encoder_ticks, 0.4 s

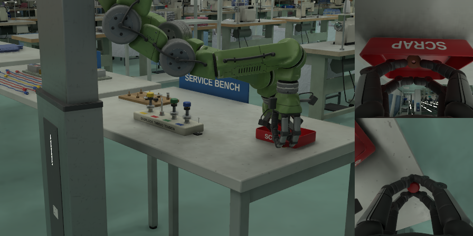R joints 28 -36 82 51 139 120 -142, 394 -368 874, 0 0 -100, -29 -96 0, 0, tips 19 -3 146, 18 4 146, -18 2 146, -18 -4 146. L joints -55 35 24 19 -12 -79 11, 536 -223 849, 55 12 -83, -22 97 0, 22, tips 18 18 132, 18 -20 132, -18 -7 126, -18 7 126. Torso joints 765. Base. Camera -567 -1415 1313, 49 84 -25, 86 -50 0
2370,1643,2977,2633,3626,3419,428,0,19,-3,146,18,4,146,-18,2,146,-18,-4,146,1423,2449,2319,2261,1912,1144,2175,22,18,18,132,18,-20,132,-18,-7,126,-18,7,126,765,0,0,2048

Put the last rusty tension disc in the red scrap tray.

2370,1643,2977,2632,3626,3419,428,0,18,3,143,18,-5,142,-18,-5,142,-18,5,142,1423,2448,2316,2261,1910,1149,2172,32,18,24,130,18,-25,132,-18,-20,129,-18,20,129,765,0,0,2048
